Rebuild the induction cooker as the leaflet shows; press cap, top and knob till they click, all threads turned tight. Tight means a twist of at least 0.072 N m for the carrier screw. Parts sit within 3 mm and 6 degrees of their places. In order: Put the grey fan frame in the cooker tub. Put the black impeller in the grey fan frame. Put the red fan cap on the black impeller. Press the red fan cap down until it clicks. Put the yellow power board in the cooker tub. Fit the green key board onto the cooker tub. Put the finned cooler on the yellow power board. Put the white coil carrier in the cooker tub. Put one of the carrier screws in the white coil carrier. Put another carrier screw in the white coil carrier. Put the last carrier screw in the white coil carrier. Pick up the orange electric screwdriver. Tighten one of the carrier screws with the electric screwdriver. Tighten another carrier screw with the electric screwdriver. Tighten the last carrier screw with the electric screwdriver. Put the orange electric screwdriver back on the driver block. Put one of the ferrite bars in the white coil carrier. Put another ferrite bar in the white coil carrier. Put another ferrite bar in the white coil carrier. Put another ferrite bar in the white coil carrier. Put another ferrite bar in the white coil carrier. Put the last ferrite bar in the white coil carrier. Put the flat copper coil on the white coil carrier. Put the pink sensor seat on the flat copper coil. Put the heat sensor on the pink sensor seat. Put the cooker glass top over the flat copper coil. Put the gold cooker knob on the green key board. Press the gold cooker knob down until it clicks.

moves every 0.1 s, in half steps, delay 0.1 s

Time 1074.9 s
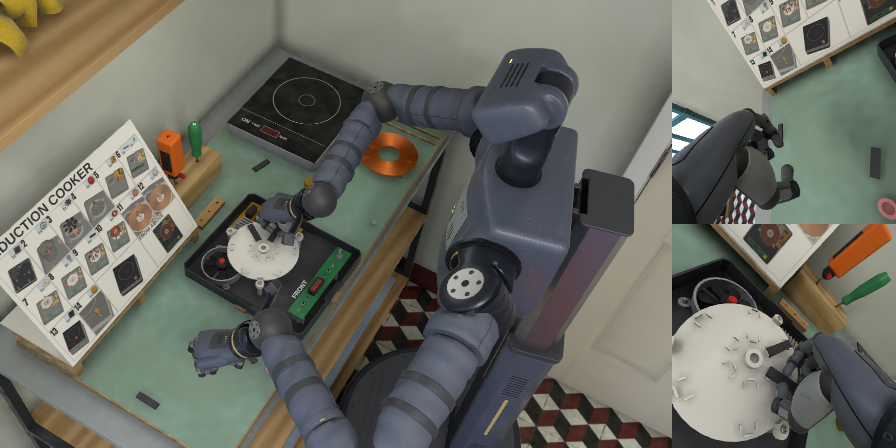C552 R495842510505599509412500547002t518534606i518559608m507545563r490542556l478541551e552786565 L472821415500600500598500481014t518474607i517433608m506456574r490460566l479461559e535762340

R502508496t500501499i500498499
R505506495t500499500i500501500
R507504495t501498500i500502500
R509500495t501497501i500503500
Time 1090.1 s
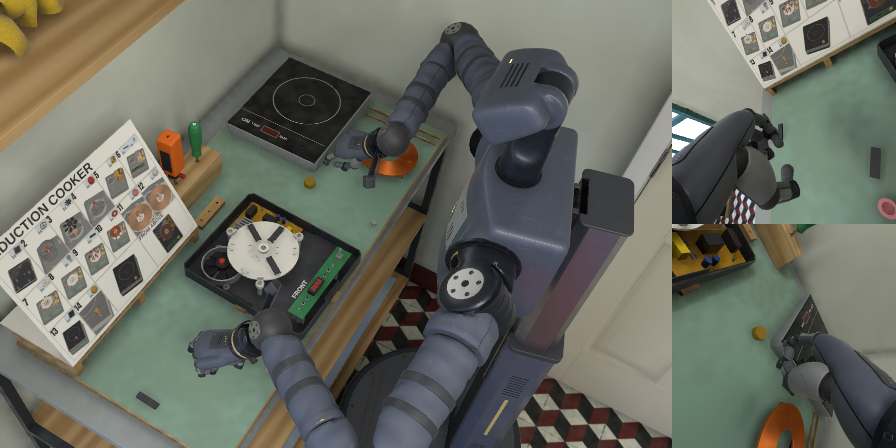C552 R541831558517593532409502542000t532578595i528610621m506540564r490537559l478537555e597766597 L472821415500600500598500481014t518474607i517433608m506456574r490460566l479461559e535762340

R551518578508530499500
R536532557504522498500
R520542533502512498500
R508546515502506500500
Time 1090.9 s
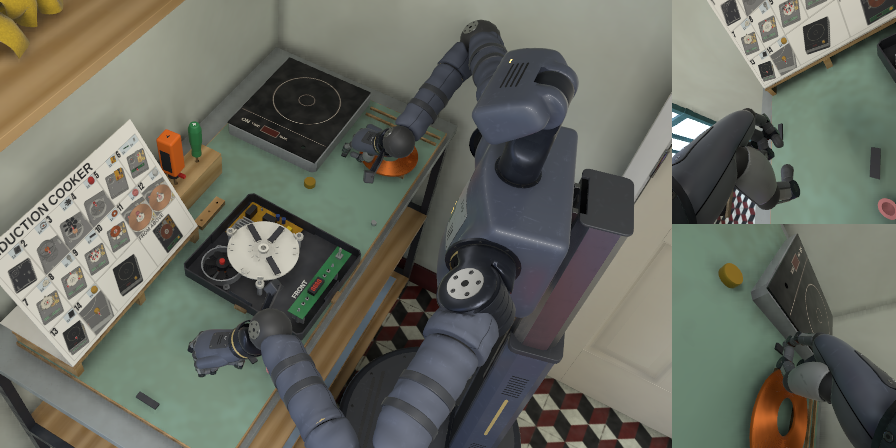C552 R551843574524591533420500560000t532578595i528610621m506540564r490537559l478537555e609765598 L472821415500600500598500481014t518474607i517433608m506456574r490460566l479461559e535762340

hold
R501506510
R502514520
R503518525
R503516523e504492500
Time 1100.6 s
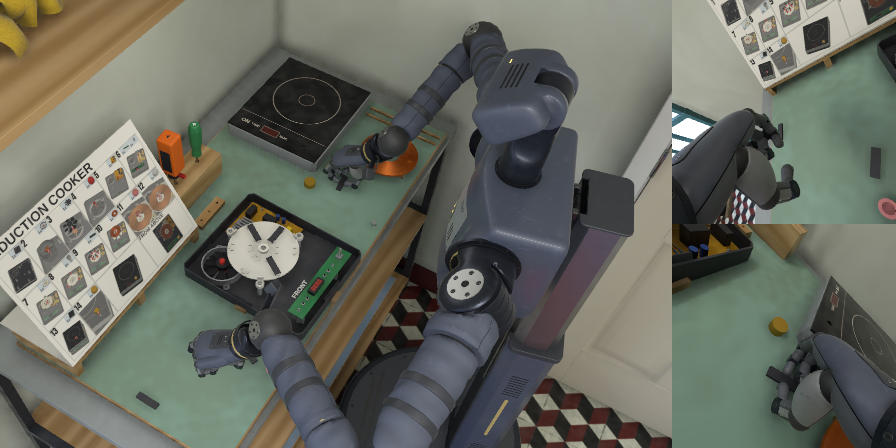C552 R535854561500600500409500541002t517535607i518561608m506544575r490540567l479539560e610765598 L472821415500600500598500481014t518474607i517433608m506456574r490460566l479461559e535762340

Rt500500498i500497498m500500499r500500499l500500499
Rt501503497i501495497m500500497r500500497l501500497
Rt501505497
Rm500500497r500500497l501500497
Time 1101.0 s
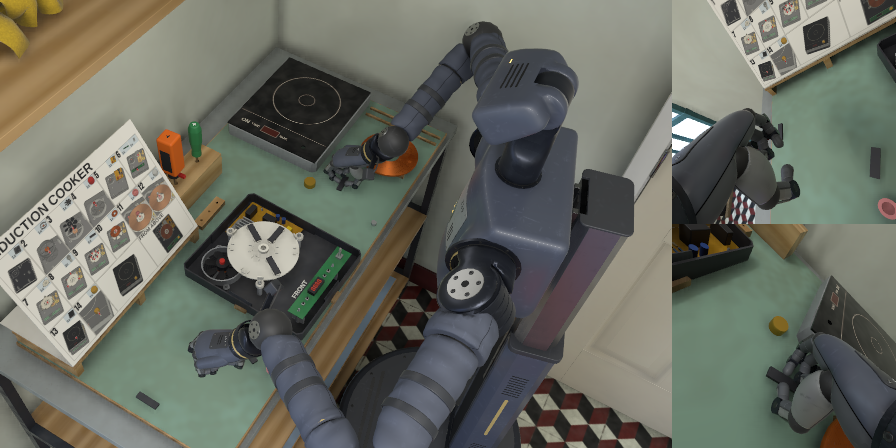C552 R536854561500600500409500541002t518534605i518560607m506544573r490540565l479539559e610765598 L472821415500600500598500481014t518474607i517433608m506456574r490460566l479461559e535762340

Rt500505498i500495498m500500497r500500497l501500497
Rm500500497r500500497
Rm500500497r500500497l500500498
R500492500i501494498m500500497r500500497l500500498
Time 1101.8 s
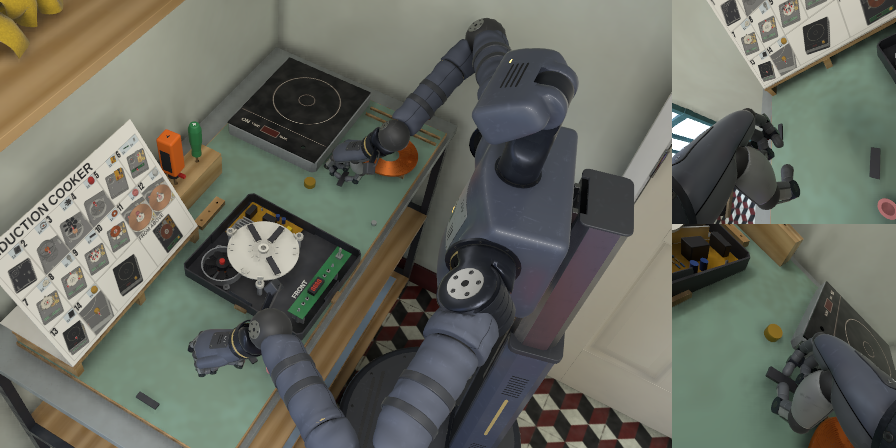C552 R535849560500600500409500541002t518534606i518559608m506544566r491540558l479539553e611763599 L472821415500600500598500481014t518474607i517433608m506456574r490460566l479461559e535762340

R462440447502504498500t500506498m500501498r499501499l500501499
R448460431502504498500
R441480421502504498500
R437492418504504498500r500501499l500501499
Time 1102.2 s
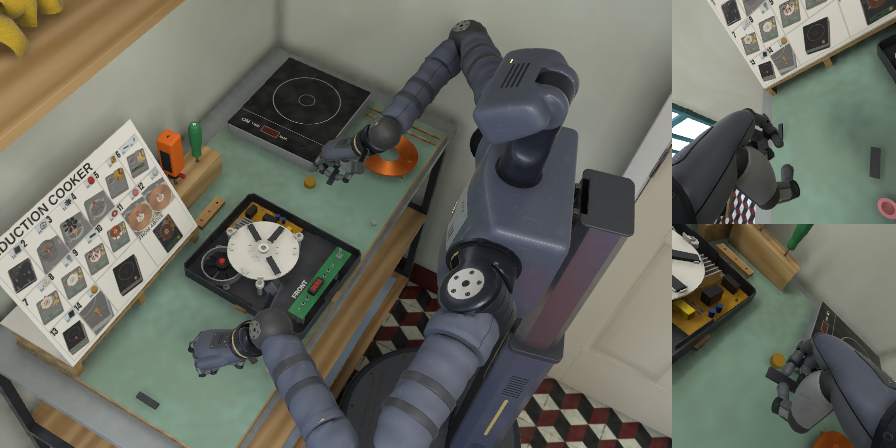C552 R528837550500600501410500543002t517534606i518559608m506545563r490541557l479541551e601765598 L472821415500600500598500481014t518474607i517433608m506456574r490460566l479461559e535762340

R437498416504504498500
R438498414504504498500e383542446
R438498414504504498500e386532438
R437498416504504498500e395528429
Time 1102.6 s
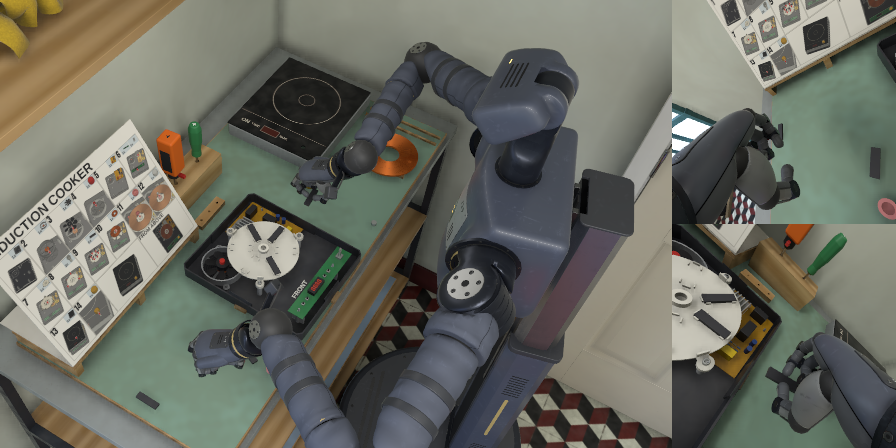C552 R513836530502600504411500546002t517534606i518559608m506545563r490542556l478542551e577775589 L472821415500600500598500481014t518474607i517433608m506456574r490460566l479461559e535762340

R437500416502504498500e406524425
R437498416502504498500
R439498416504504498500
R439498416504504500500
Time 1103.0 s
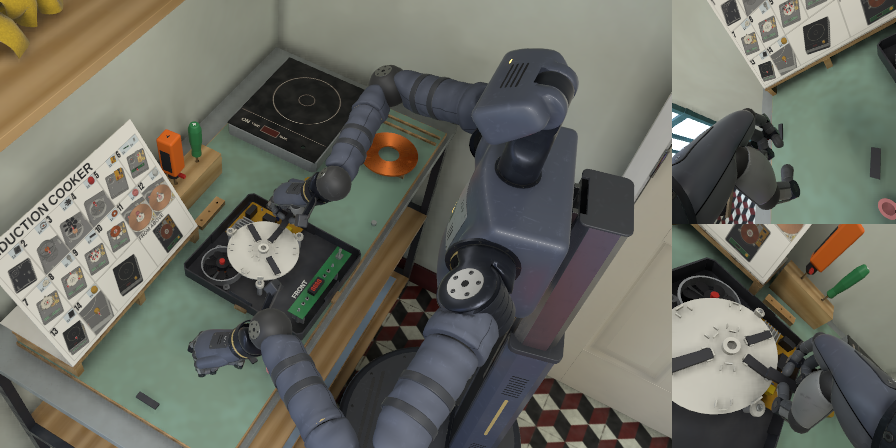C552 R500835512504600506413501549002t517534606i518559608m506545563r490542556l478542551e556781573 L472821415500600500598500481014t518474607i517433608m506456574r490460566l479461559e535762340

R437498416504504500500e434506408
R441500419502504500500e440500408
R446504425502504500500e452500412
R457512441502504500500
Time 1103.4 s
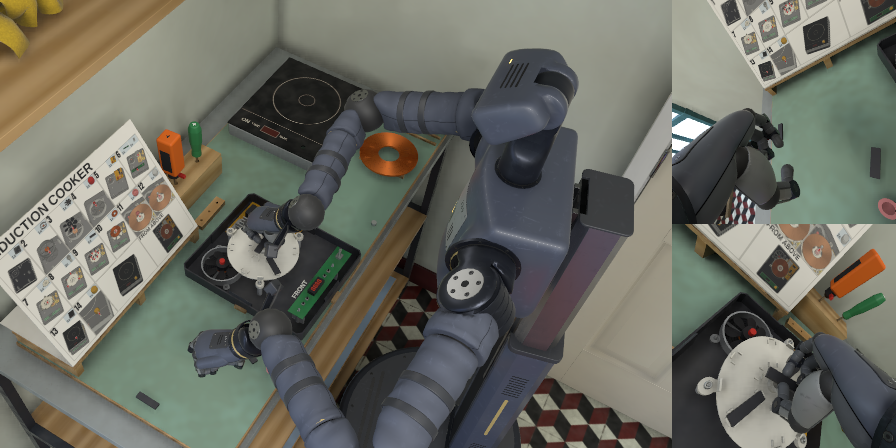C552 R489835497505600508414500551002t517534606i518559608m506545563r490542556l478542551e542783553 L472821415500600500598500481014t518474607i517433608m506456574r490460566l479461559e535762340

R474522465
R490528485500500500500
R498518498
hold
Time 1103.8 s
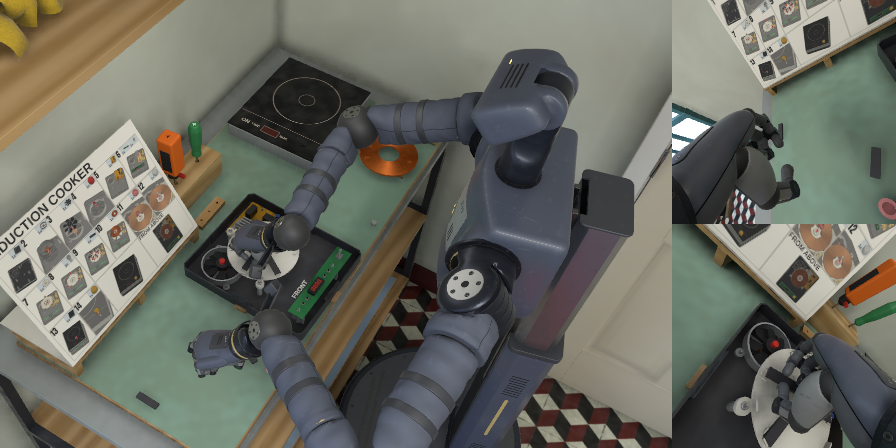C552 R482840488506599509415500553002t517534606i518559608m506545563r490542556l478542551e538784542 L472821415500600500598500481014t518474607i517433608m506456574r490460566l479461559e535762340

hold
hold
R500504504
R497508508
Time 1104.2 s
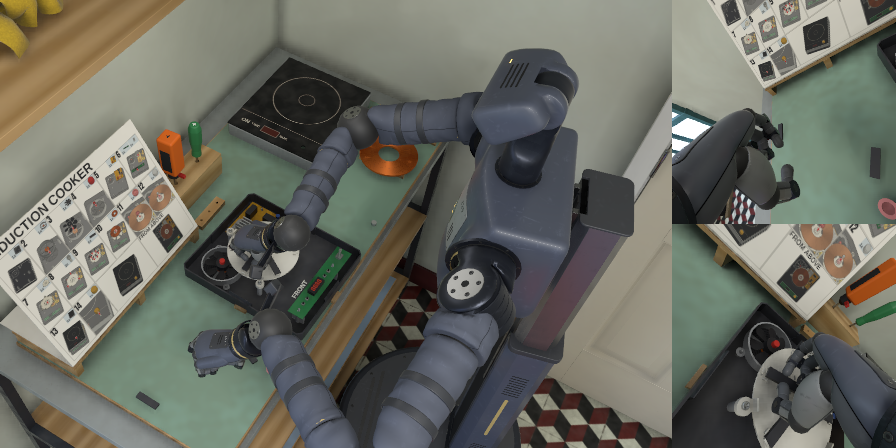C552 R482840488505599509415500553002t517534606i518559608m506545563r490542556l478542551e538785542 L472821415500600500598500481014t518474607i517433608m506456574r490460566l479461559e535762340

R499510506
R500510502
hold
R500502498
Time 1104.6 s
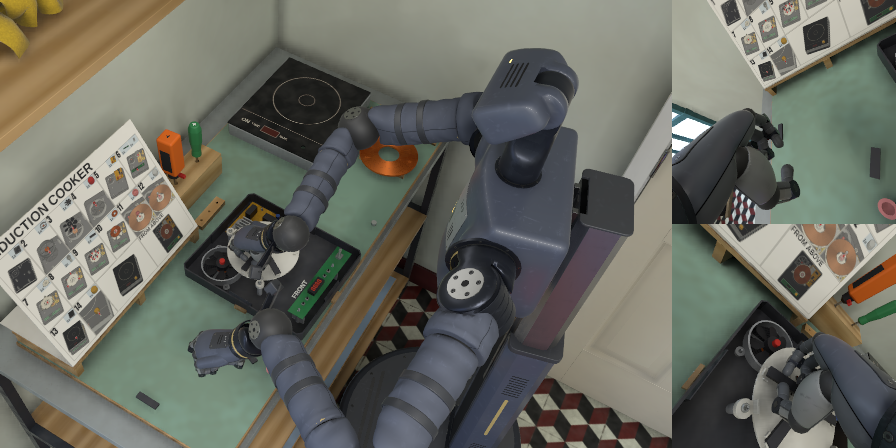C552 R482842489505599509415500553002t517534606i518559608m506545563r490542556l478542551e539785542 L472821415500600500598500481014t518474607i517433608m506456574r490460566l479461559e535762340

R498502496
R496502496
R498502496
R500504498t501504498i501495497r500501500
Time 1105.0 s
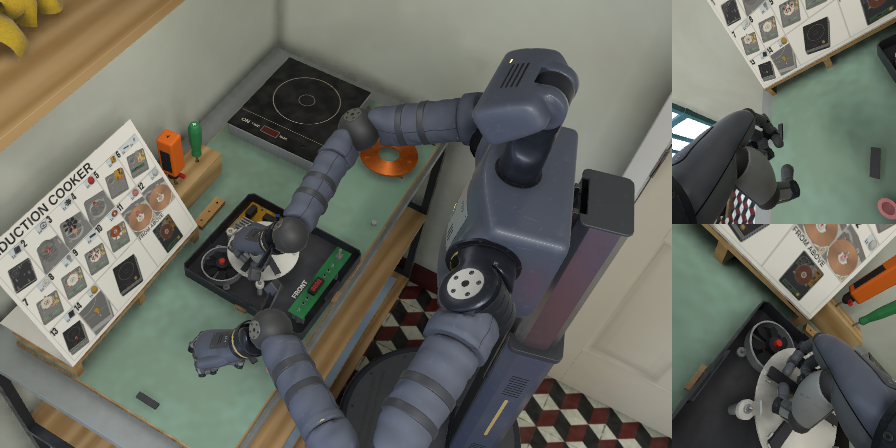C552 R482843488505599509415500553002t517534606i518559608m506545563r490542556l478542551e539786541 L472821415500600500598500481014t518474607i517433608m506456574r490460566l479461559e535762340

R502506496t500501499i500498499
R505504495t500499500i500501500r500499500
R507504493t500498500i500502500r500499500
R507502495i500502500
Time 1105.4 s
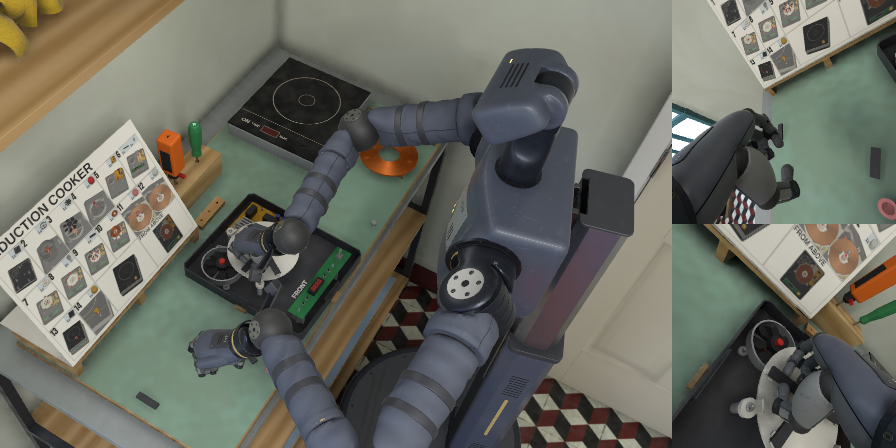C552 R482843488505599509415499553003t517534606i518560608m506545563r490542556l478542551e539786541 L472821415500600500598500481014t518474607i517433608m506456574r490460566l479461559e535762340

R506500497
hold
R502500502
R498500504
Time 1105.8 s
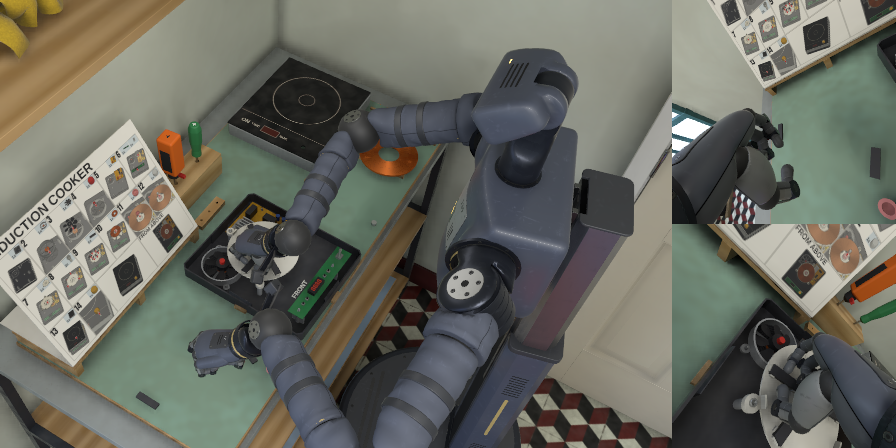C552 R483843487505599509415500553007t517532606i518563608m506545563r490542556l478542551e539786541 L472821415500600500598500481014t518474607i517433608m506456574r490460566l479461559e535762340

R495498505
R496498504i500499500
R496498504m500500501l500500501
Rm500499505r500498503l500499503
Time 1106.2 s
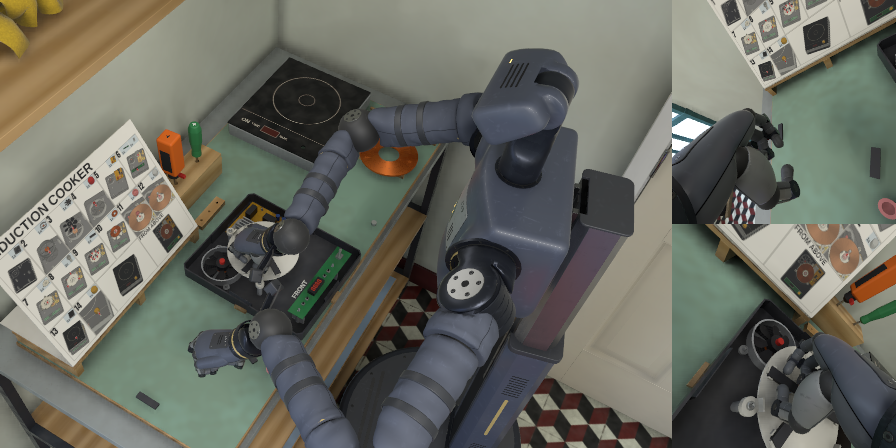C552 R482843488505599509415500553006t517532606i518562608m506545563r490542556l478542551e539786541 L472821415500600500598500481014t518474607i517433608m506456574r490460566l479461559e535762340

Ri500501500m500500506r500499506
Rm500500506r500499505l501498505
Rm500500506l500500504
Rt501499500m500499505r500500502
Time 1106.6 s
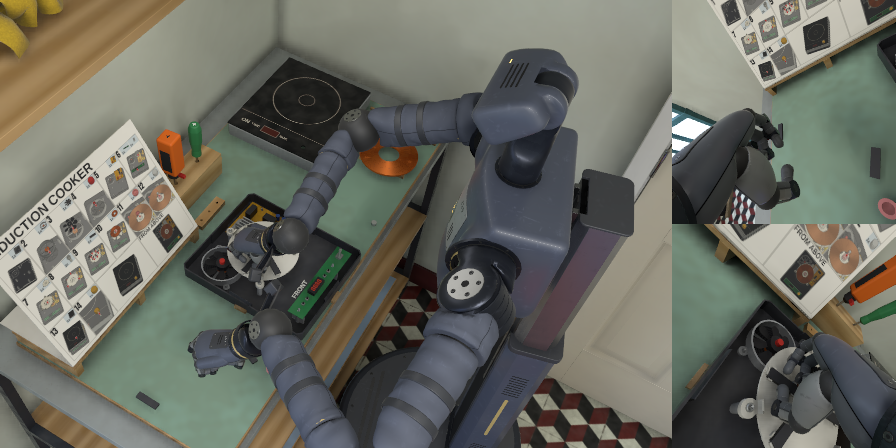C552 R482843488505599509415500553006t517532606i518563608m506544570r490540562l478540555e539786541 L472821415500600500598500481014t518474607i517433608m506456574r490460566l479461559e535762340

R502496500r500500502l500500502 L502502502500498500500t500496500i500505500
R503476506r500500502 L509514513500484500500t500498499i500502499r500500499
R506456517r500500502e497476526 L517532528500468500500t500494498i501505497m500500498r500500498l500499498
R519454548498500500500r500500502l500500501e511474558 L527550545500450500500t500499500i500501500m500500501r500499500l501500500
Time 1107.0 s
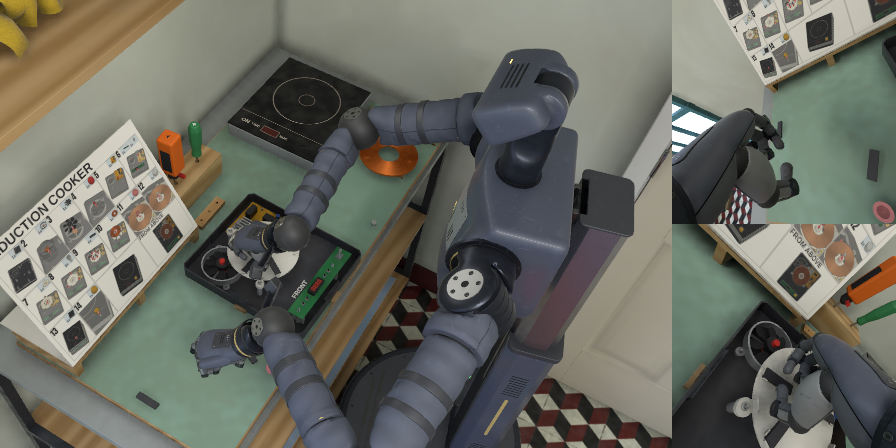C552 R482840489505599509415499553007t518531606i518563608m506543574r490540564l478540558e539785542 L473823417500600500599500489010t518471606i518435608m506456574r490460566l479461559e534763341

R531462582498498502500e532478588 L534562556498438500500t500498499i501505499m500500499r500500499l500500499
R537470601496496502500e548480604 L537566561498432500500t500500501i500500501m500500501r500500501l500500501
R538474605496496502500l501499501e558478603 L537566561498430502500t500499500i500502500
R538476605498496500500e567478598 L534566554498436502500t500500501i500499501
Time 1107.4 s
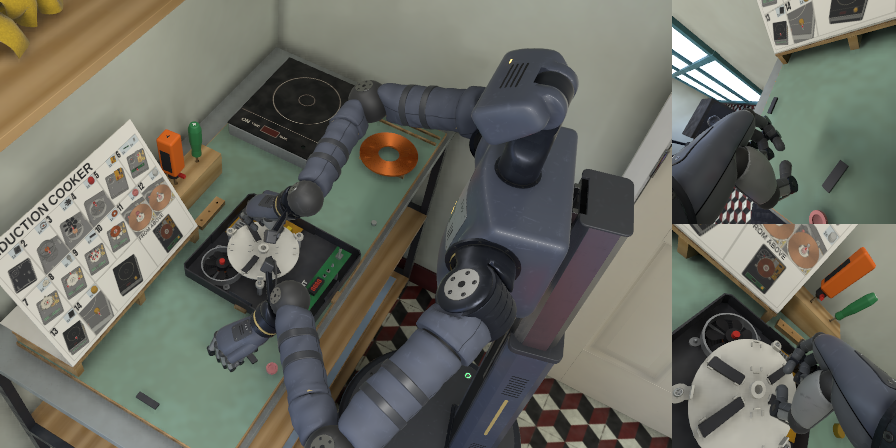C552 R488832506504600507414499551007t518531606i518563608m506543574r490540566l478540559e544780559 L479836428501600500594499533006t518469606i518438607m506457573r490460566l479461559e523778355

R538476603498496500500e574474593 L527562543498448500500
R539478601498496502500e580468588 L517556526500466500500i500499500
R539478601498496502500 L509544511500484500500
R541478601496496500500 L504524502
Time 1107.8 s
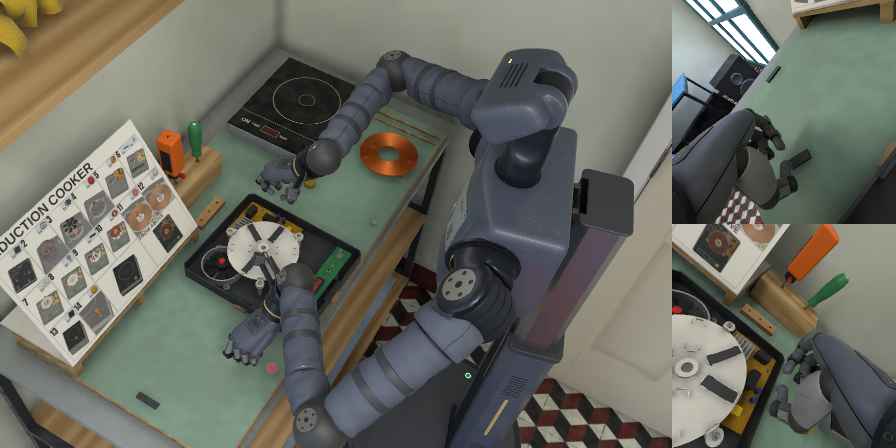C552 R496827528502600505413499548007t518531606i518563608m506543574r490540566l479539560e560775579 L484849436500600500579500562006t518468606i518438608m506457574r490460566l478461559e519793372

R540478603496496500500 L502508500
R538476603498496502500
R538476603498496502500
R538478603496496502500e604452536
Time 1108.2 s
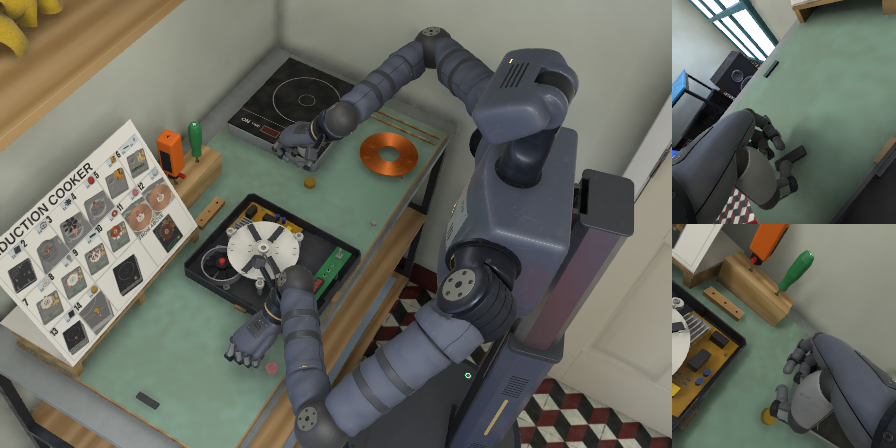C552 R505822550501600503411500546007t518531606i518563608m506543574r490540566l479539560e581768593 L484851436500600500578500562006t518468606i518437607m506457574r490460566l478461559e520794374

R538478603496496502500
R537480599498496502500
R534486589498496502500
R523508559
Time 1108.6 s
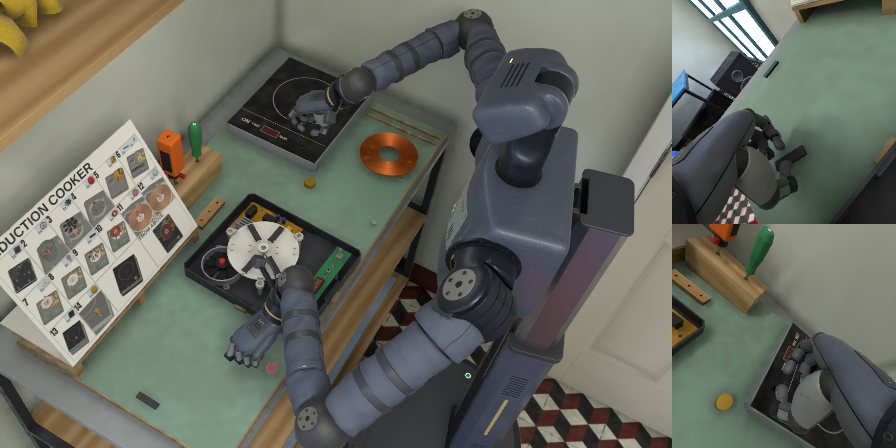C552 R511818569500600501410500543007t518531606i518563608m506543574r490540566l479539560e603758599 L484851436500600500578500562006t518468606i518437607m506457574r490460566l478461559e520794374

R511524529
R501522508
R500508504500500500500
R500502500
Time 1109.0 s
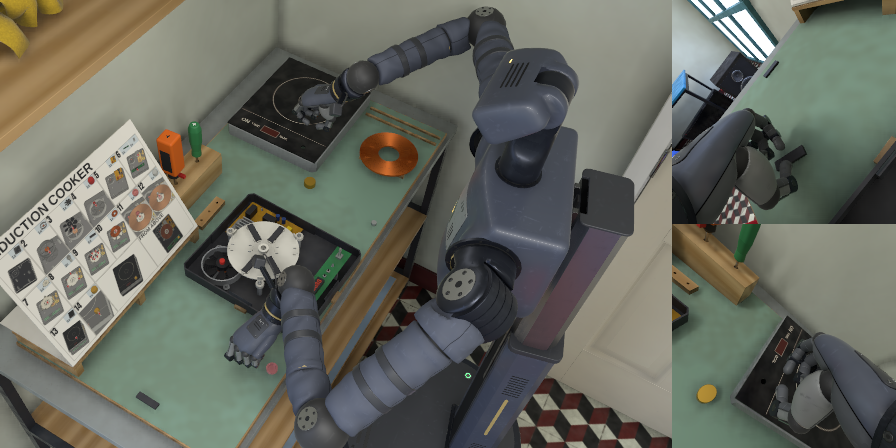C552 R514821577500600500409500542007t518531606i518563608m506543574r490540566l479539560e610756600 L484851436500600500578500562006t518468606i518437607m506457574r490460566l478461559e520794374

hold
L500500500
L500508500
L500514500
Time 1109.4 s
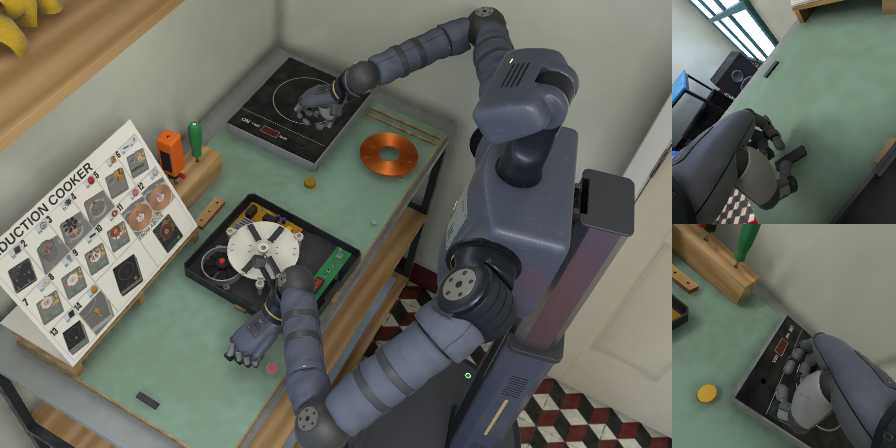C552 R515821577500600500409500542007t518531606i518563608m506543574r490540566l479539560e610756600 L484851436500600500578500562006t518468606i518437607m506457574r490460566l478461559e520794374

L502516498
L502514500
L500510500
L500504500500498500500
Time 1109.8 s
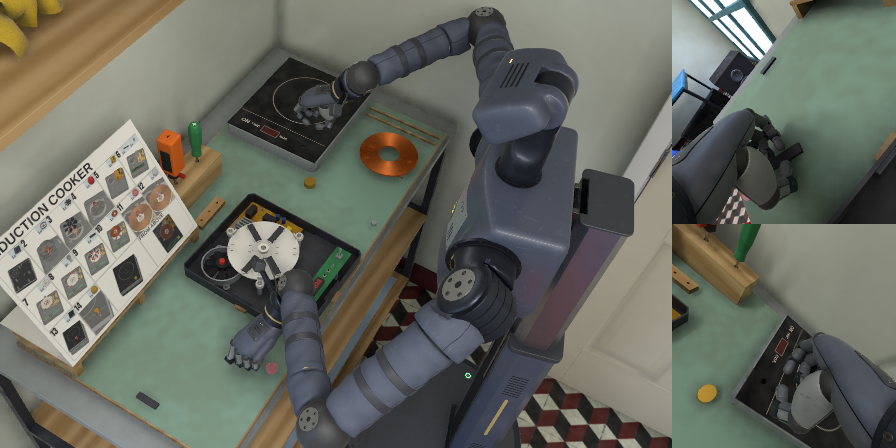C552 R514821577500600500409500542007t518531606i518563608m506543574r490540566l479539560e610756600 L485854436500600500578500562006t518468606i518437607m506457574r490460566l478461559e521795374

hold
Lt500496500i500503501
Lt500495500i500504501
Li500505500
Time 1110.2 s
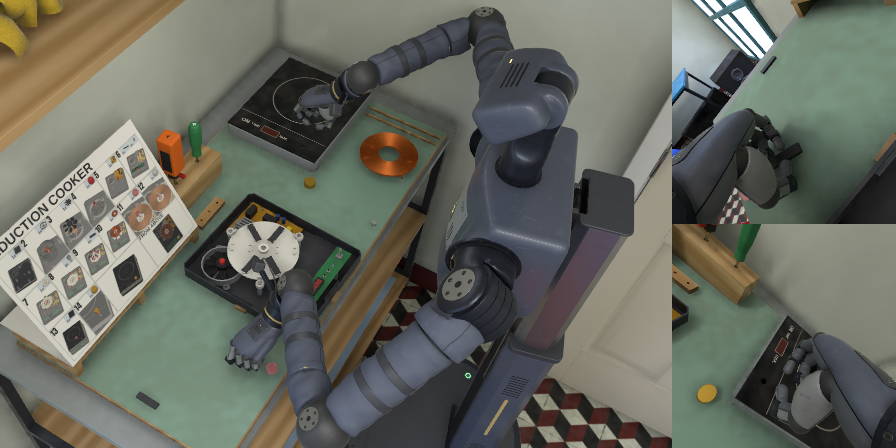C552 R514821577500600500409500542007t518531606i518563608m506543574r490540566l479539560e610756600 L484854436500600500578500563004t518467606i518438608m506457574r490460566l478461559e521795374

Lt500502500i500501500
Lt500500498i500502498r500500499
Lt501497497i501504497m500500497r500500497l500500498
Lt501495497i501505497l501500497
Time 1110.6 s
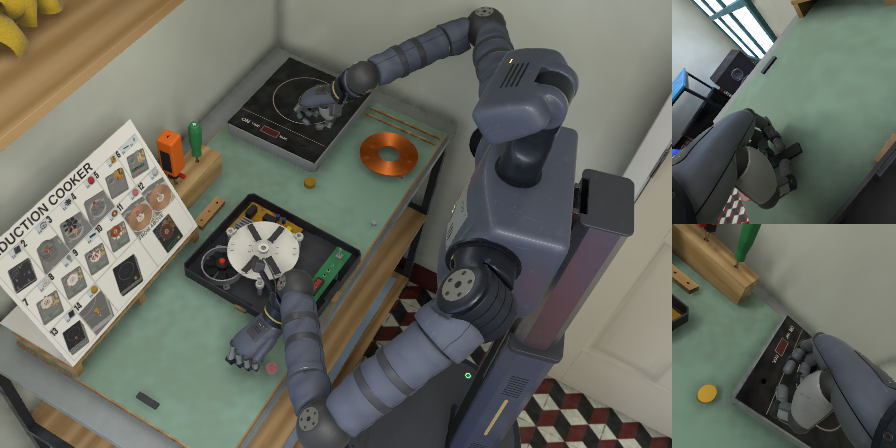C552 R514821577500600500409500542007t518531606i518563608m506543574r490540566l479539560e610756600 L484854436500600500578500563003t517467606i518440608m506457574r490460566l478461559e521795374

Li501505498m500500497r500500497
Lt500495498m500500497r500500497l501499498
Lm500500497r500500497l501500498
Lm500500497r500500497l500500498
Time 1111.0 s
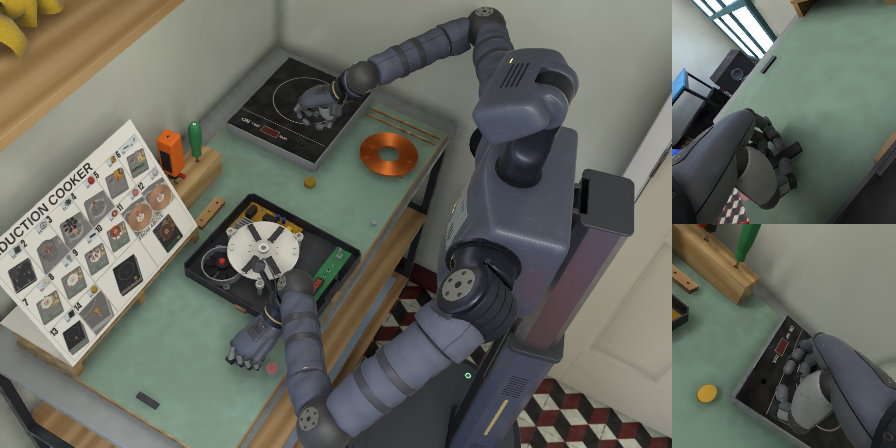C552 R515821577500600500409500542007t518531606i518563608m506543574r490540566l479539560e610756600 L485854436500600500578500563002t518466605i518440607m506457569r490460562l479460556e521795374

L500496500i501506498m500500497r500500497l500500498
L500478500500502500500
L500456502500504500500m500500497r500499498l500499498
L503434510500512500500
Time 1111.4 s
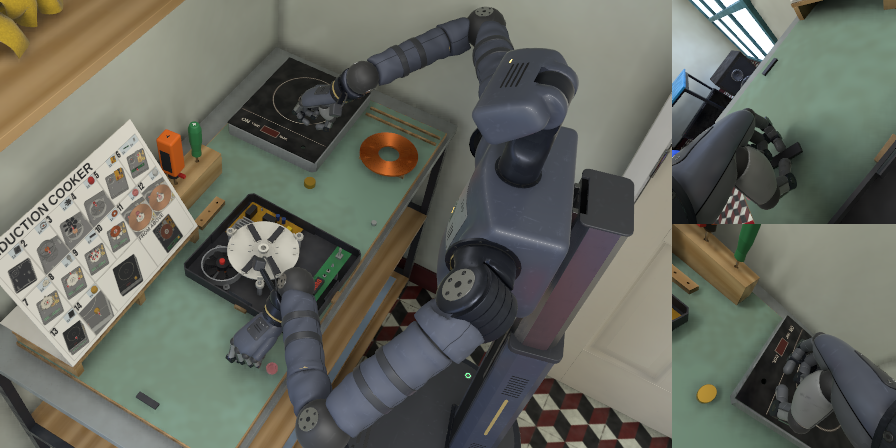C552 R514821577500600500409500542007t518531606i518563608m506543574r490540566l479539560e610756600 L485851436500600500578500562002t518466606i518441608m506457566r491460559l479460553e521795374

L505424523500522500500e478468497
L510436539498540500500m500499499r499499499l500499499e475468503
L512458554496556500500e477472505
L515478560496564500500
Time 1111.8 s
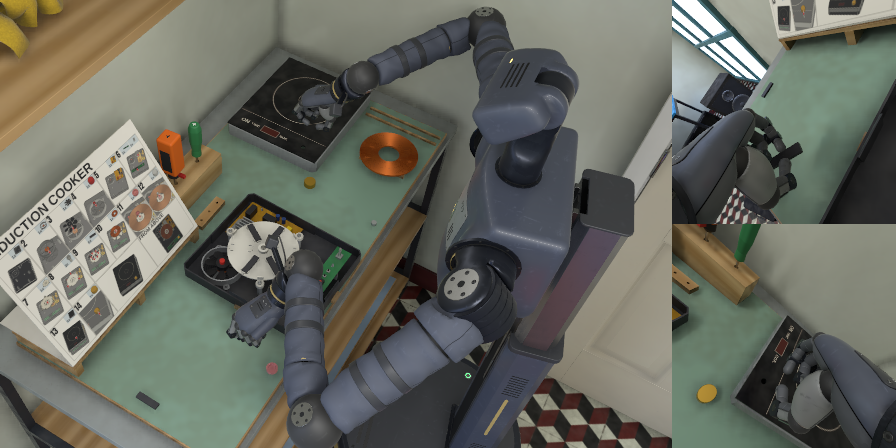C552 R515821577500600500409500542007t518531606i518563608m506543574r490540566l479539560e610756600 L486838442500600499590501543002t518466606i518441608m506456564r490459557l478459552e517789373

L517492562498566500500m500499499r500499499l500500499
L517498560498566498500
L515498560498566500500
L515500560498566500500e487482507
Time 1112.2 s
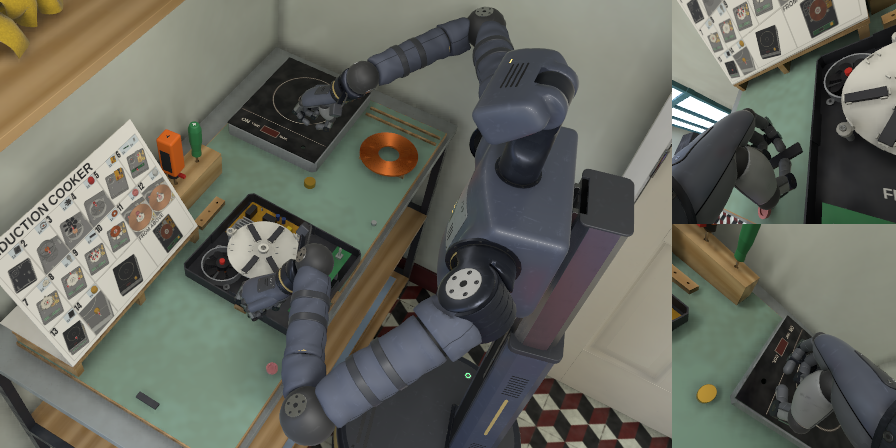C552 R515821577500600500409500542007t518531606i518563608m506543574r490540566l479539560e610757600 L489836455500600496600500496003t518466606i518441608m506455563r490458556l478458551e514786375

L517500562498566500500e485480508
L515500562500566500500e487482511
L517500562500566500500e486484513
L517498560500566502500e484482516
